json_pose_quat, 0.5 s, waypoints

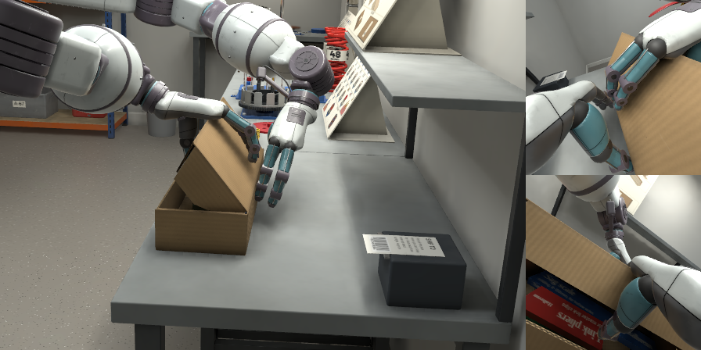R 724 -1 843, 38 -1 -93, 93 -1 38, 98, tips 21 0 154, 30 120 155, 6 119 155. L 811 8 800, -29 0 -96, -3 100 1, 116, tips 26 12 151, 33 -120 156, 6 -130 154. Base. Camera 849 -1324 1221, -3 96 -29, 100 5 4
{"right": {"position": [0.724, -0.001, 0.843], "rotation": [0.138, 0.698, 0.689, 0.135], "gripper": 0.098, "thumb": [0.021, 0.000, 0.154], "index": [0.030, 0.120, 0.155], "middle": [0.006, 0.119, 0.155]}, "left": {"position": [0.811, 0.008, 0.800], "rotation": [0.145, 0.017, -0.989, -0.004], "gripper": 0.116, "thumb": [0.026, 0.012, 0.151], "index": [0.033, -0.120, 0.156], "middle": [0.006, -0.130, 0.154]}, "base": [0.000, 0.000, 0.000]}

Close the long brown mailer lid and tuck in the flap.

{"right": {"position": [0.727, -0.001, 0.843], "rotation": [0.139, 0.699, 0.688, 0.138], "gripper": 0.104, "thumb": [0.021, -0.003, 0.154], "middle": [0.005, 0.119, 0.155]}, "left": {"position": [0.809, 0.007, 0.800], "rotation": [0.145, 0.018, -0.989, -0.004], "gripper": 0.114, "thumb": [0.027, 0.009, 0.151], "index": [0.031, -0.117, 0.157]}}
